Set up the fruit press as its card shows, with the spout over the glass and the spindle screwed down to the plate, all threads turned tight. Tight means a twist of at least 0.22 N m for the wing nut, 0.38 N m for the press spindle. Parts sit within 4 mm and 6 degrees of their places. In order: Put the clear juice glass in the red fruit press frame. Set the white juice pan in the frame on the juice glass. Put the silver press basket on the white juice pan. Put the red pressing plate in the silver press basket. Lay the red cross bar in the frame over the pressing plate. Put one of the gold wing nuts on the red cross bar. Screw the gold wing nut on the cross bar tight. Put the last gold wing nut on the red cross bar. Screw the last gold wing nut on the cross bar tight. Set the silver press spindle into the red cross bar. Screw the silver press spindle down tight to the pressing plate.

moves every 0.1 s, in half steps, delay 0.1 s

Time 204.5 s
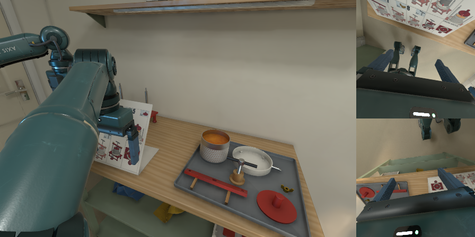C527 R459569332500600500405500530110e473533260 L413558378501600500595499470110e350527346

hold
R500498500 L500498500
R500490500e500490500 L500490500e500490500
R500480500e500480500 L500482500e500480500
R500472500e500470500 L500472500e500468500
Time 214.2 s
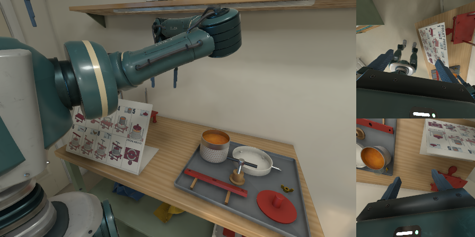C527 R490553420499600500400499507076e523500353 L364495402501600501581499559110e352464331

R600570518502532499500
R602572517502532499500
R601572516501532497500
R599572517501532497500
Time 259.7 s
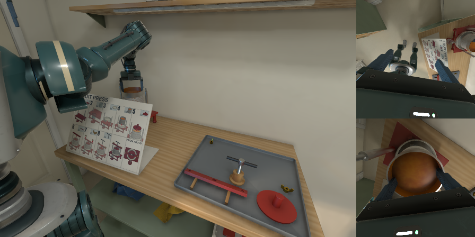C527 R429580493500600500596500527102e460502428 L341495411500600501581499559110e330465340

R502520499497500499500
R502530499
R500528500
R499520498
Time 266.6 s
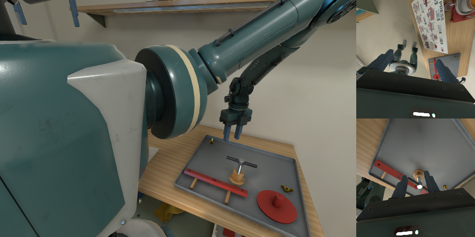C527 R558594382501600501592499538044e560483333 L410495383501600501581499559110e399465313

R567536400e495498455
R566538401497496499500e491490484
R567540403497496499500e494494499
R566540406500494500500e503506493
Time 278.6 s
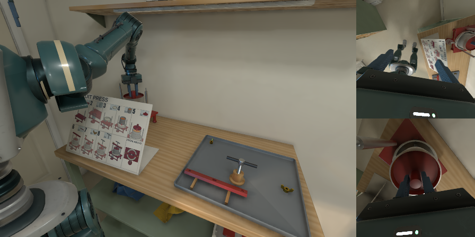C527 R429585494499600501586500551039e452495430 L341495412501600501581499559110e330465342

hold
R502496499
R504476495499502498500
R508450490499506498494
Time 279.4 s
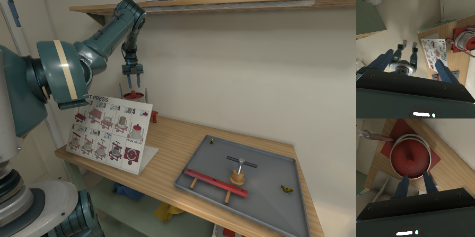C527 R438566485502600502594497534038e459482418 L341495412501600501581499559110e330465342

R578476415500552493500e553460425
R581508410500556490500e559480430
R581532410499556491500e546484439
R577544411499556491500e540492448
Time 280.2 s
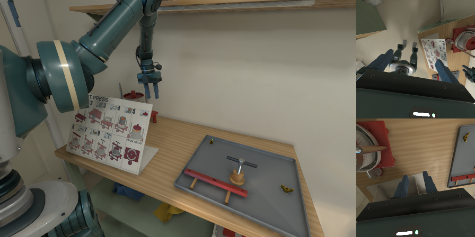C527 R472575448514599495589485457038e476475394 L341495412501600501581499559110e330465342

R577546411495554493500
R575546412494554492500
R574546410493552493500
R575546412492552496500
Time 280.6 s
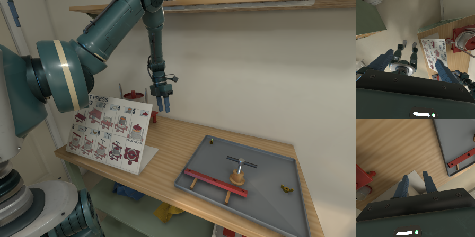C527 R488586429515598485564479426038e477474390 L341495412501600501581499559110e330465342

R575546412492554496500
R575546412492554496500
R572546411492552496500
R572546411492552496500
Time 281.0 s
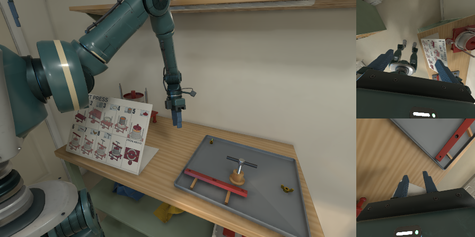C527 R504595410509597476530474408038e481478390 L341495412501600501581499559110e330465342

R572546411491554497500
R572544411492554498500
R571544412492552498500
R571546412490552500500
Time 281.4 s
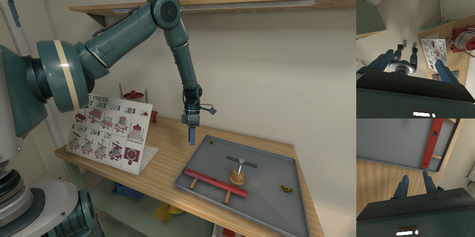C527 R520605392498595469492469405038e490488388 L341495412501600501581499559110e330465342

R569544416491550501500
R563540423494548502500e539568476
R548532440494536502500e530558477
R534522457496524501500e521542478
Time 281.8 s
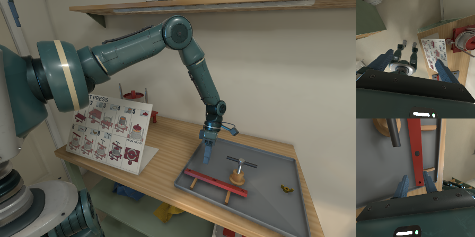C527 R533614376485593468462464415038e498503384 L341495412501600501581499559110e330465342

R519510478497512499500e509520489
Re504506495
hold
hold
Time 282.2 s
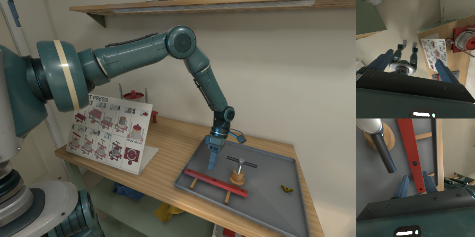C527 R535615373483593468457463417038e499505382 L341495412501600501581499559110e330465342

hold
hold
R496518491500502500500
R493534483498504501500
R491540484e516528463
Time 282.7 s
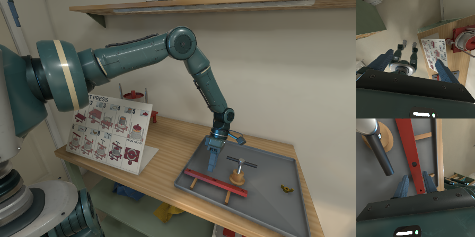C527 R534619371482593467456463418038e500508382 L341495412501600501581499559110e330465342

R493538486e523530416
R494534485e519532412
R496528488e511530442
R498516494e504516471
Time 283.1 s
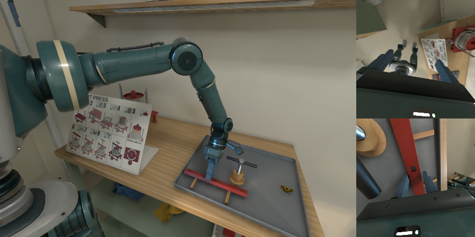C527 R533626367482593467456462419038e504515367 L341495412501600501581499559110e330465342

Re502506492
hold
R499502498500500500463
hold
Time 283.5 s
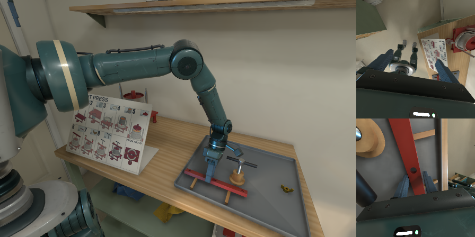C527 R533627367482593467456463419035e504515366 L341495412501600501581499559110e330465342

R500502500
hold
R500498500
R500484500
R500468500
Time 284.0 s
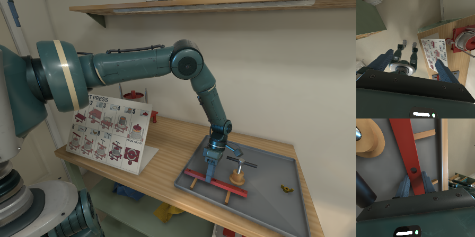C527 R533627367482593467456463419032e504514366 L341495412500600501581499559110e330465342

R501460497
R500460500
R500474500e497484492
hold
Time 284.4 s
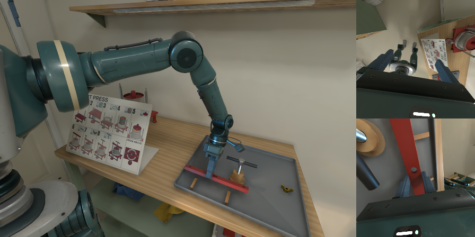C527 R533619368482593467456463418032e503509365 L341495412500600501581499559110e330465342

hold
hold
R491474511
R480450524501500497500
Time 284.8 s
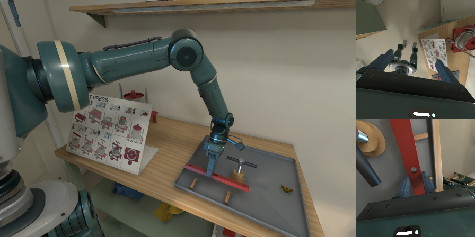C527 R533619367482593467456463418032e502507364 L341495412500600501581499559110e330465342

R469424536
R461408546503500498500
R452408560503500498500e467424494
R441418570505502497500e467434498
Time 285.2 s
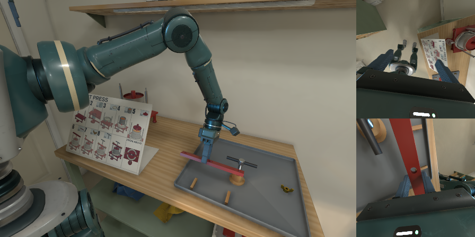C527 R526603376484594469456465418032e496492365 L341495412500600501581499559110e330465342

R432436581506502498500
R428450589508500497500
R424460594508500497500
R423462592507502495500e477474526
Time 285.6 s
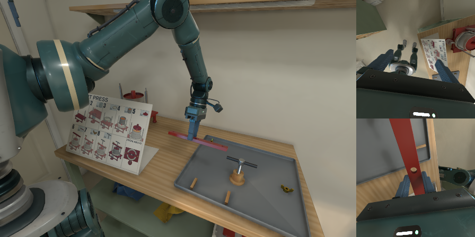C527 R511590394486595473455470416032e490481369 L341495412500600501581499559110e330464342

R424464591507502495500
R424462591509500496500
R424462594509500496500
R424462594508502497500
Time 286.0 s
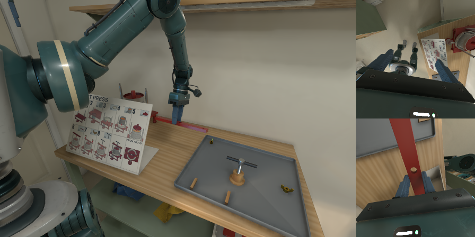C527 R495583414489597478454476415032e485477376 L341495412500600501581499559110e330465342

R424464594508502497500e484494540
R424464594508502497500e485498542
R424464591508500497500e483498546
R423462592509500496500e478500549
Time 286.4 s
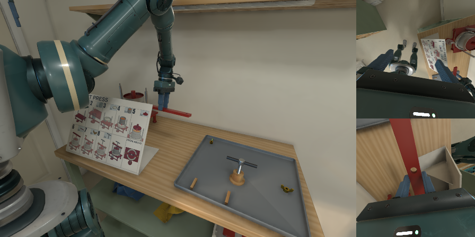C527 R478576433491598483452481414032e481476385 L341495412500600501581499559110e330465342

R424462594508500494500
R424462594507500495500
R424462594508502497500
R424462594509502496500
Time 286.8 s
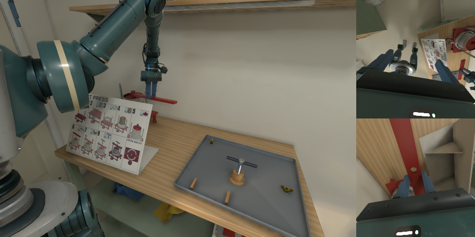C527 R462569453495599488452487413032e475476397 L341495412500600501581499559110e330465342

R424460591509500496500
R423462592508500497500
R422472595508500497500
R420482596509500496500
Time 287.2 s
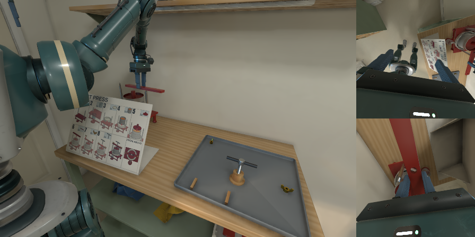C527 R445562472497600493451492413032e464478411 L341495412500600501581499559110e330465342

R424492594509500496500
R428498586509500496500
R443500569e450534547
R461498549506500498500e469530533
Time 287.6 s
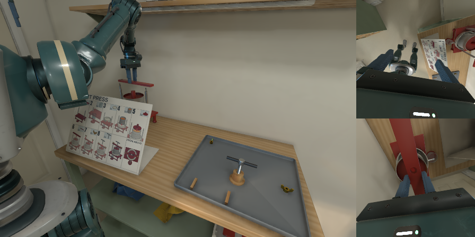C527 R428562491500600498451498413032e449484424 L341495412500600501581499559110e330465342

R484498523
R496494508
hold
hold
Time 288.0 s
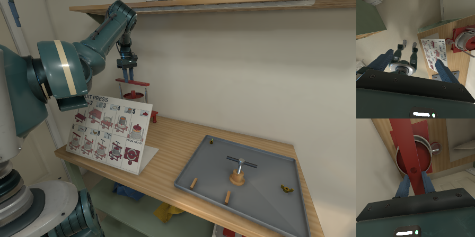C527 R425563495500600500451500413032e448487426 L341495412500600501581499559110e330465342

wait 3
R501494497
hold
R502494499
hold
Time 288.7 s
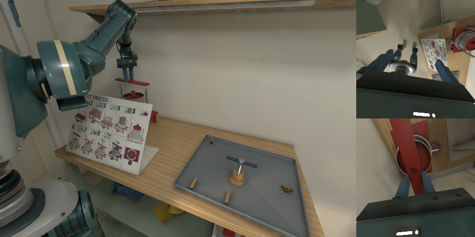C527 R425563495500600500451500413032e448486426 L341495412501600501581499559110e330465342

hold
R499506498
R499514498
R499518498500500500500
R500514500
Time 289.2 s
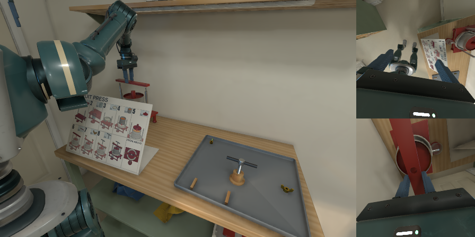C527 R425565495500600500451500413032e448487427 L341495412501600501581499559110e330465342

R502516499
R501516497
R499518498
R500516500
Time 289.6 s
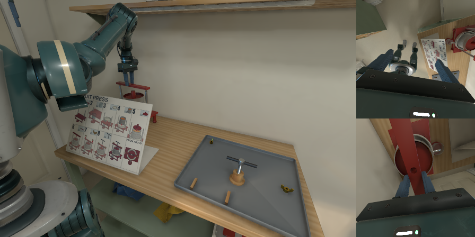C527 R425570495499600500451500413032e448489428 L341495412501600501581499559110e330465342

R500510500
hold
hold
R499498498500500500514
